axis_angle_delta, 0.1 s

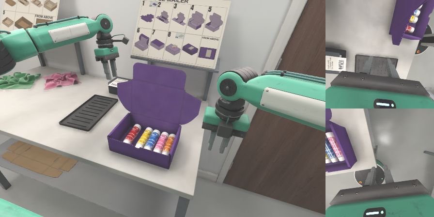R 505 -271 162, -1 -1 -100, -1 -100 1, 24. L 735 216 214, -11 -18 -98, -99 0 11, 40. Base. Camera 116 -193 521, 81 20 -55, 29 -95 7

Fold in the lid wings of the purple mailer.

right position: -0.4 0.0 0.2; rotation: 0.01 -1.00 -0.01 0.3
left position: -0.4 0.0 0.4; rotation: 0.11 -0.99 -0.02 0.3
base: -3.0 0.3 -1.0
